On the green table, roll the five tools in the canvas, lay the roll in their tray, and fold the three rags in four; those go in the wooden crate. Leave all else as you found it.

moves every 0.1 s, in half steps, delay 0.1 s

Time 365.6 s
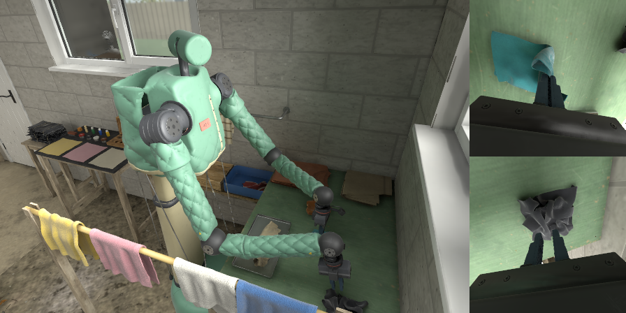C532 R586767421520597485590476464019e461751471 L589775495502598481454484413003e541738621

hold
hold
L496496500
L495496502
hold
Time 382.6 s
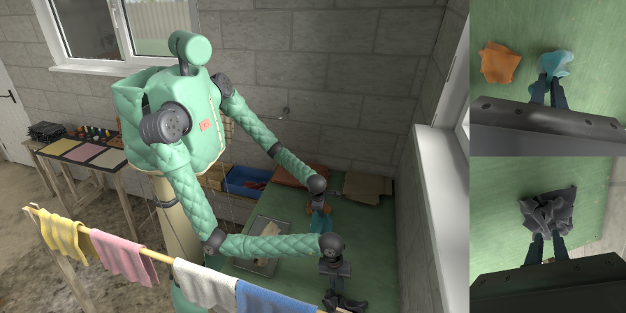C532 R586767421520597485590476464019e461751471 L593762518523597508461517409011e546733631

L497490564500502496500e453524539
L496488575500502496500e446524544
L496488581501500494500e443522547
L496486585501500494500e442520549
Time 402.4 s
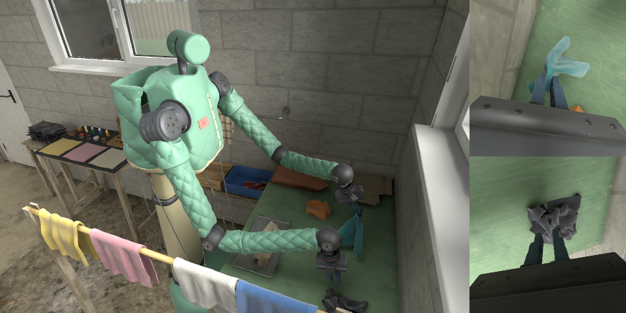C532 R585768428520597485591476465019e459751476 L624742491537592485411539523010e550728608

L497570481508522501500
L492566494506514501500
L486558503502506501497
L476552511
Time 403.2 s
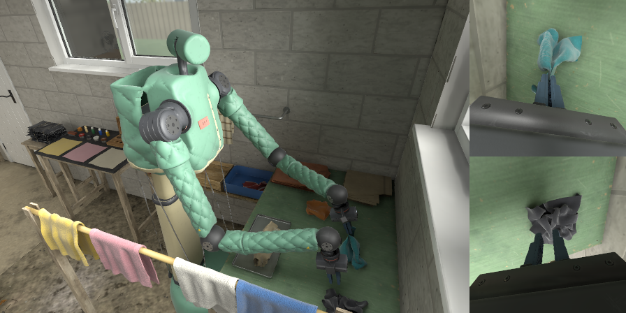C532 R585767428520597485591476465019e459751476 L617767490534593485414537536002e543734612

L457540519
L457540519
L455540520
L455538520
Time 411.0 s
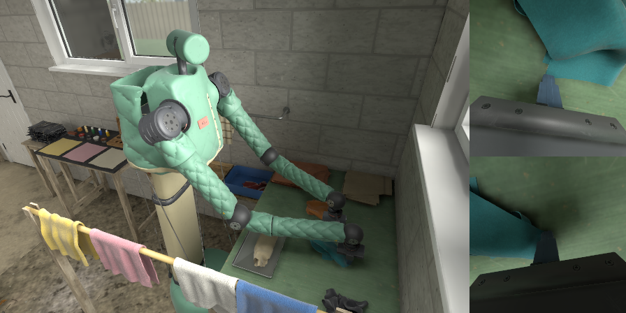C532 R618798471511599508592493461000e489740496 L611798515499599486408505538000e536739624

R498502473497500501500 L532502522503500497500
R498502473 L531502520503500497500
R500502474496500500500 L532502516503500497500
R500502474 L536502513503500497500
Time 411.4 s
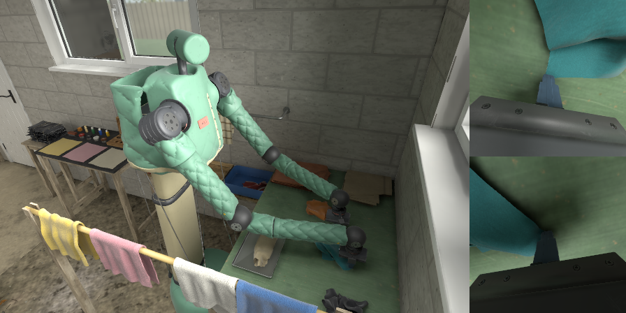C532 R618798467510599507592493461000e489739494 L616798518500599488407505538000e538738625

R500502476497500501500 L537502510503500497500
R498502475497500501500 L535502509503500497500
R498502480496500500500 L528502506503500497500
R496500485496500500500 L518500503503500497500
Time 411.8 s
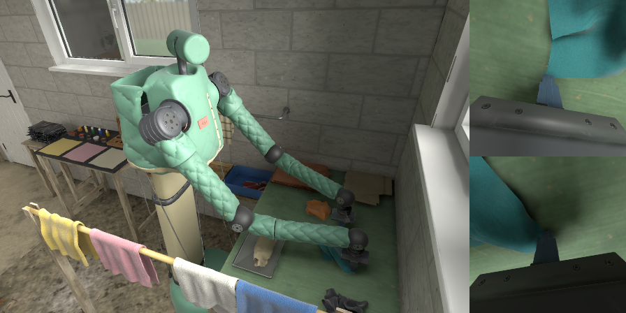C532 R619798463510599505592493461000e490738491 L624798521501599490407505538000e542735623

R495492491496500500500 L508490501504500495500
R495480496496500500500 L502478501504500495500
R496464498494500499500 L496462498504500495500
R496452500494500499500 L494452498504502495500
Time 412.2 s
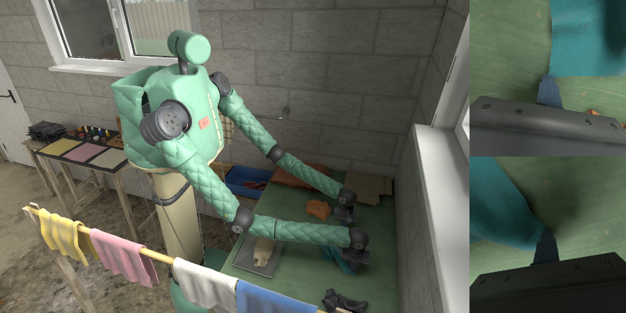C532 R619795461509600501592492461000e490739490 L626795521503600493408506538000e544734624

R492448503494500499500e511492505 L493448497504500495500e509492489
R490448509 L490450498504500495500e507494490
R484450513496500500500 L484450497504500495500
R482452512494500499500 L483452499
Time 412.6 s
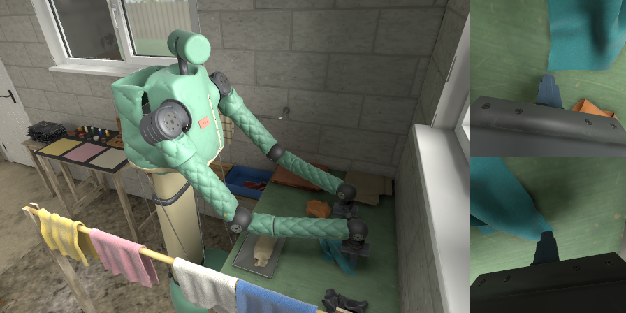C532 R617785463510600498592490461000e488740492 L624785521507600496408508538000e544733625

R486468507 L487466499503500499500
L494486499
R498496499
R498498499
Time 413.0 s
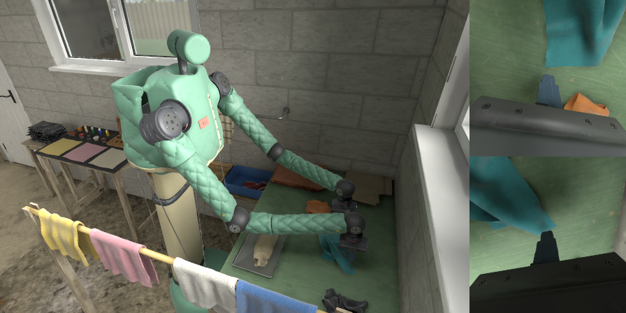C532 R616781464510599496592489462000e487741493 L623781521507600497408508538000e545733625

hold
hold
L496496498
R496496498
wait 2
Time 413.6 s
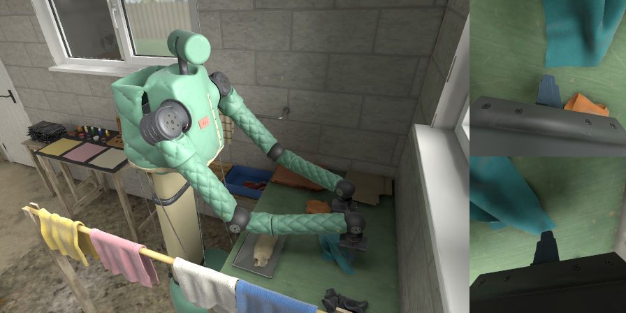C532 R616781464510599496592489462000e487741493 L623781520507600497408508538000e545733625

hold
R501508492501490503540 L497508497501490503540
R506520487503478508500 L497518492502482505540
R509526484504474511500 L496526489503478508540
R508524486504474511500 L498524490503478508523
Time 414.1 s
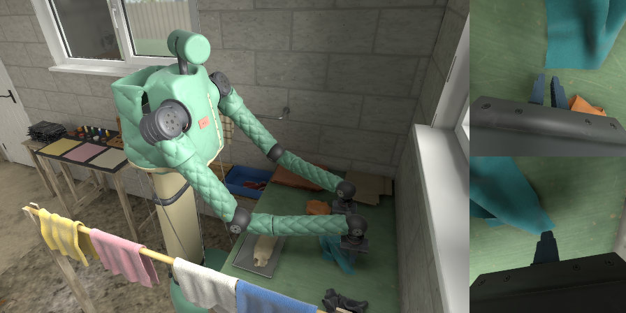C532 R616783463507600497595492468000e488739490 L623783520506600498406506533023e544733623

R505524489504474511500 L496524494502478510500
R501524492502476510500 L496524498503478508500
R499524497501484507500 L494524499502486505500
R498524499501492503500 L496524500503492503500
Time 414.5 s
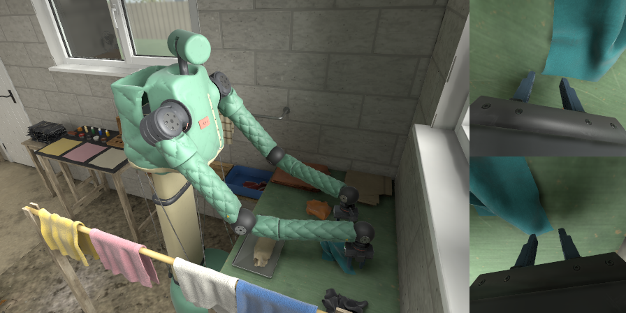C532 R618789460499600500599501486040e493735485 L623789518499600500401499517046e543735617

R498522499502496501500 L497524501501496503500
R498524499501496503500 L498524499501496503500
R498526499 L498526499
R498526499502498501500 L499524497502498501500
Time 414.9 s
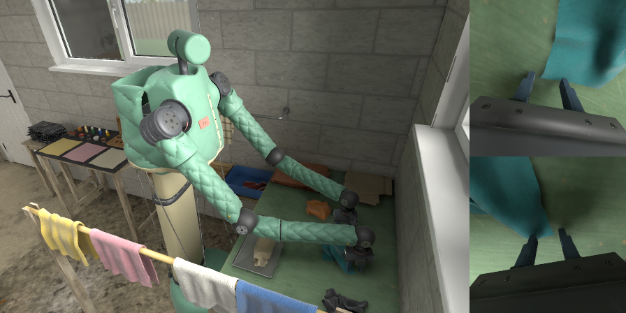C532 R618795460497600501600504491040e495734484 L622796519496600501401496512046e542735615

R496514498502498501500 L498514499
R496502498
hold
hold
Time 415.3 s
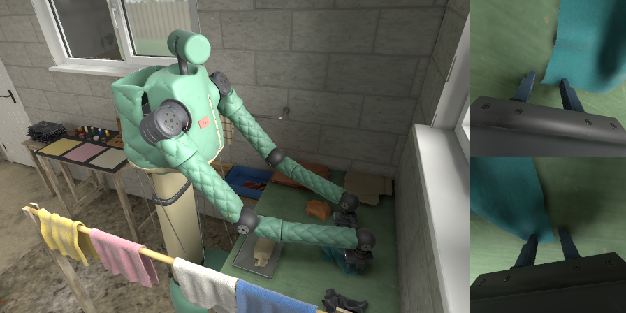C532 R618798460496600502600504492040e496733483 L623798518496600502401496512047e542735614

R496500498500500500497 L496500500500500500497
R496498498500500500497 L496500500499500502497
R496498498500500500497
L496500500502500501497
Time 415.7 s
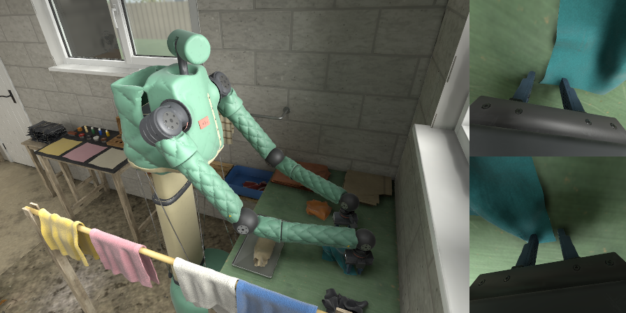C532 R618798460496600502600504492035e495733483 L623798518496600501401496512044e542735614

R498498499500500500497
L496500500500500500497
R498498499500500500497
L497500501499500502497
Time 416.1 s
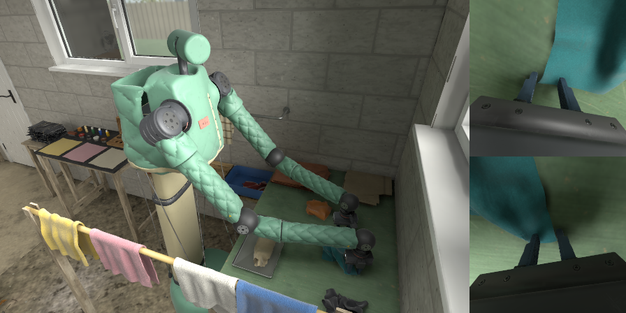C532 R618798460496600502600504492029e496733483 L623798519497600501401497511039e542735614

R498498499500500500497
L497500501502500501497
R497498501500500500497
L496500500500500500497
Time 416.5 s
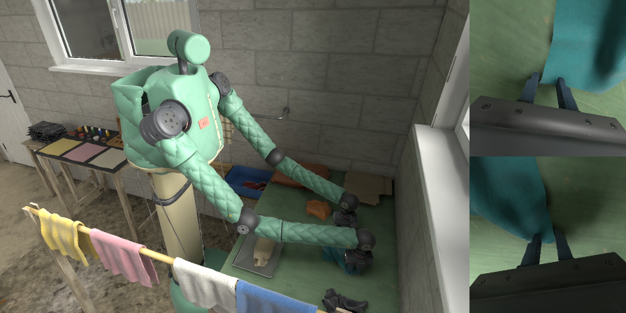C532 R618798460496600501600504492023e496733483 L623798519496600502401496511033e542735614

R498498499501500498497
L497500501500500500497
R496498498500502500497
L498500499502500501497
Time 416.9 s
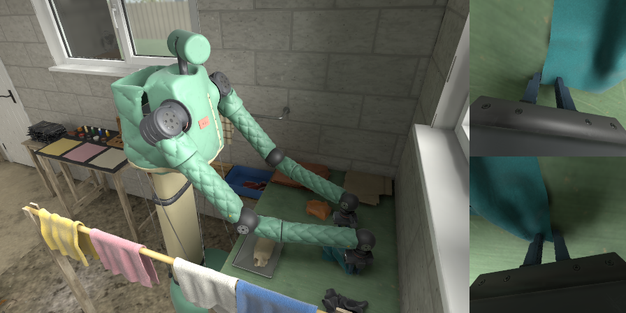C532 R618798460496600502600504492018e496733483 L622798519496600501401496511028e542735614

R498500499500500500497
L498500499500500500497
R497498501500500500497
L497500501501500498497
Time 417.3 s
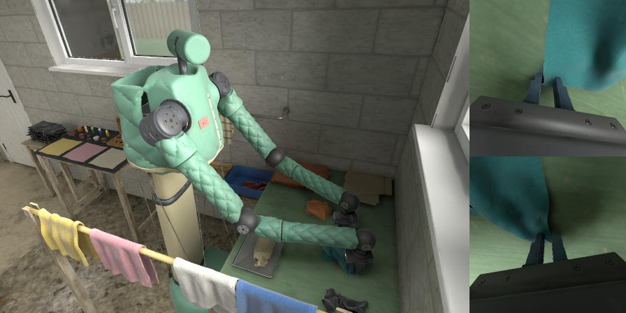C532 R618798460496600502600504492015e496733483 L622798519495600502401495511022e542735614

R498500499501500498497
L498500499500500500497
R496500498500500500497
L498500499500500500497
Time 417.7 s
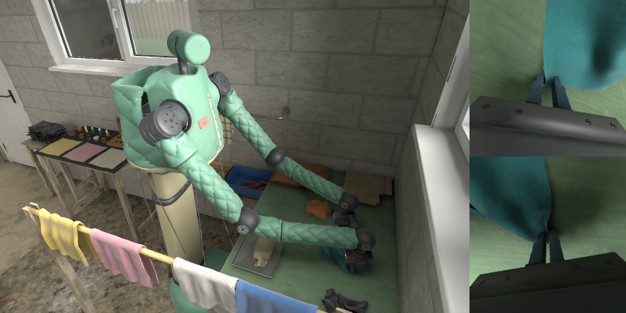C532 R618798460496600502600504492002e496733483 L622798518495600501401495511016e542735614

R498500499500500500497
L497500501501500498497
hold
R496500498500500500506 L497500501500500500497
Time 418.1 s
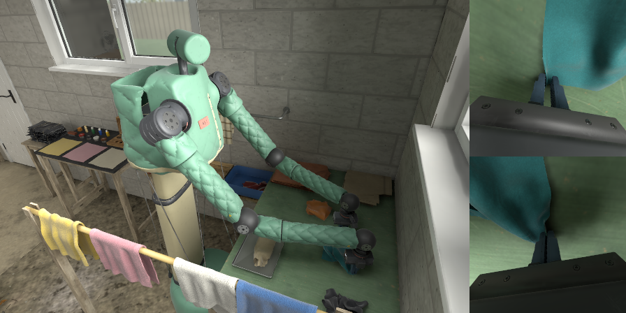C532 R618798460496600502600504492002e496733483 L622798518496600502401495511012e542735614

hold
L498500499500500500497
hold
L498500499501500498497
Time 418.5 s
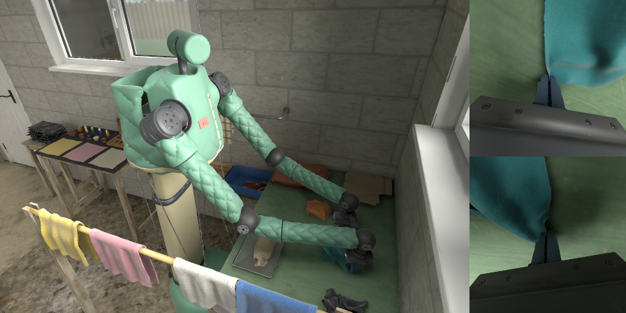C532 R618798460496600502600504492002e496733483 L623798519495600501401495511002e542735614

hold
hold
L497500501500500500506
hold
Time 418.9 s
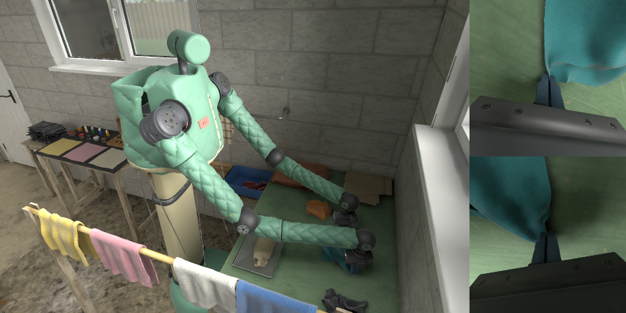C532 R618798460496600502600504492002e496733483 L623798518496600502401496511002e542735614

hold
hold
hold
R494488499498502495505 L496488498499502497505
R491476501497504492500 L496476498499504493500
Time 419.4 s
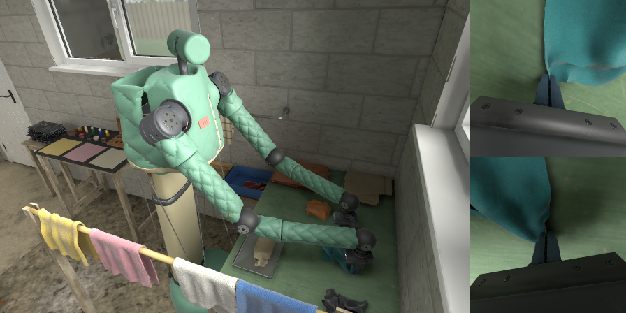C532 R618798460496600502600504492002e496733483 L623798519496600501401496511002e542735614

R488466502497504492500e494506508 L496464500497506492500
R487460501499504493500 L494460499497506492500
R484458502497504492500 L494460499497506492500
R482458501497506492500 L494458499497504492500
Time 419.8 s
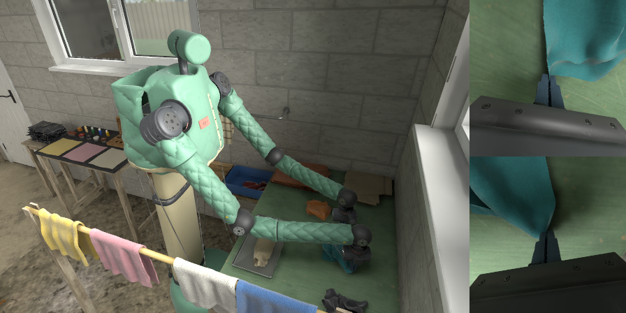C532 R616791460502600499599498488002e489738485 L622791518502600499401502516002e541736618

R482456501496506494500 L493456501497504492500
R480458502498504495500 L490456498499504493500
R478454501497506492500 L488454497499506493500
R473450502498508490500 L487448499498508490500
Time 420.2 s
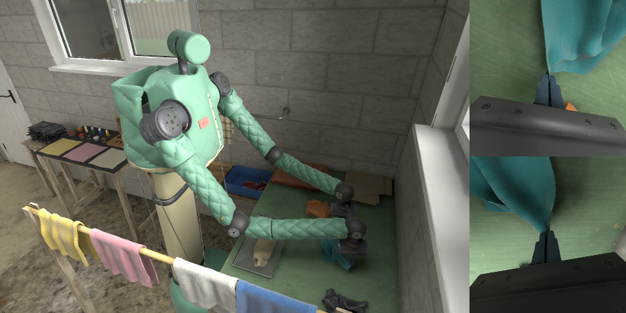C532 R613783461506600497599493485002e486740486 L621783518507600498402507518002e541736621

R468446504498508488500 L487444501496508489500
R464440502498508488500e477514514 L485440500496506489500
R460440502498508490500 L481438498498506490500
R459438504498510490500 L478438499498506490500
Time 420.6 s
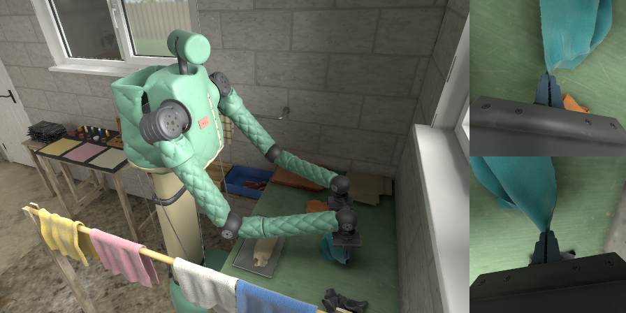C532 R607772462514599495597485479002e478745488 L618772519514599494404515523002e542735626

R457438503498510490500 L478438499498506490500
R455436503498508490500 L478436501498508490500e503498508
R455438504496508489500 L476436500498508490500
R454440506498508490500 L475440502496506489500
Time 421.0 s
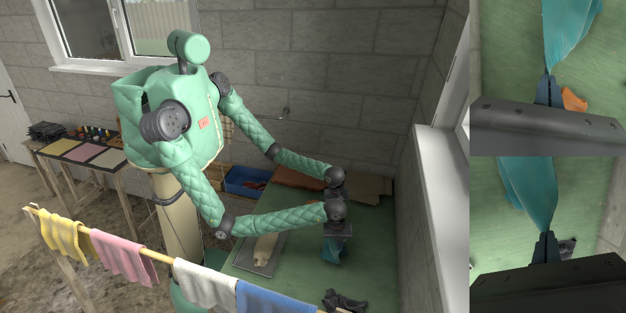C532 R597757463522597491593476473002e469750492 L613758519521597491407523528002e542735631

R457444508498508490500e483508514 L474442504498506490500
R457444508498506490500e483508514 L472442505498506488500
R457446510498504490500e479508513 L470444504498504488500
R455448509498504490500 L467448505498504490500
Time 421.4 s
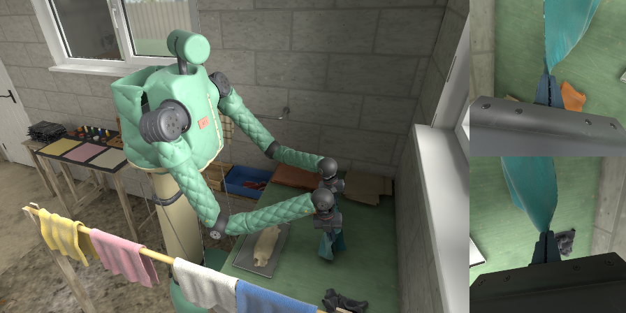C532 R589748465528595489591470470002e464752494 L609747520527595489410530531002e542734634

R454448511498504490500 L465446507498504490500
R452448510498504490500 L462446508498504490500
R452448510498506488500 L459446509498504488500
R451450512498506488500 L459450509498506488500
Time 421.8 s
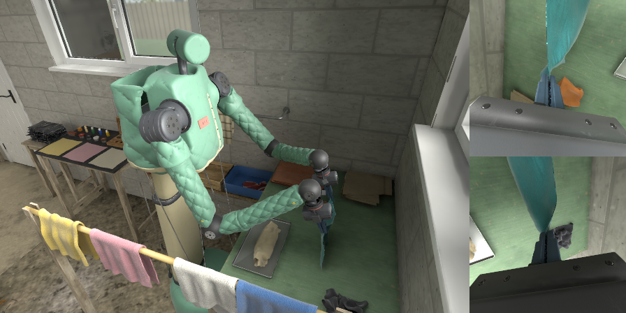C532 R580737467534593486587463468002e458754496 L602737522534593486413537532002e542733638

R452450514498504490500e483508514 L457452510498506490500
R453454513498504490500e485506515 L458454510498504490500
R471470507 L472470505
R487488501 L488486502
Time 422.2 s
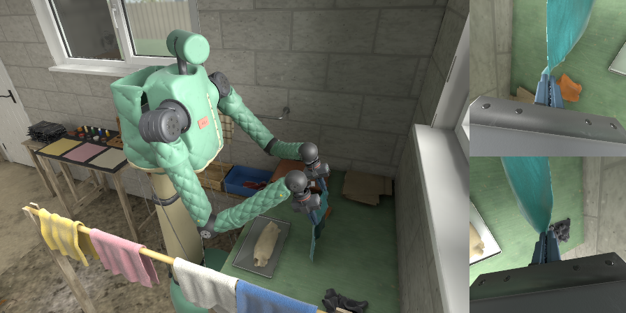C532 R570727470541590483583456465002e452756500 L593727524541590483417544534002e542733642

hold
hold
hold
hold
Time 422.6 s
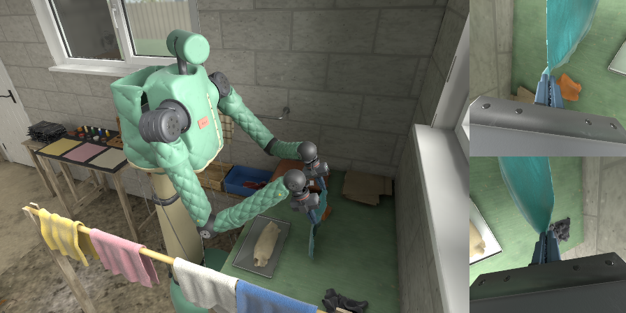C532 R571727470540590483583456465002e452756500 L593727524540590484417543534002e542733642

hold
R496496500
hold
R498498499
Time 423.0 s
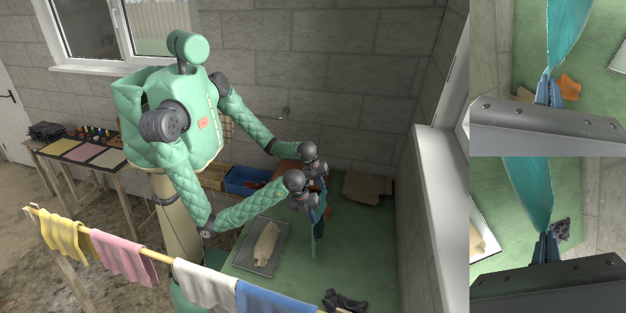C532 R570727470540590483583456465002e452756500 L593727524540590483417544534002e542733642

hold
hold
hold
L496496498e487512486
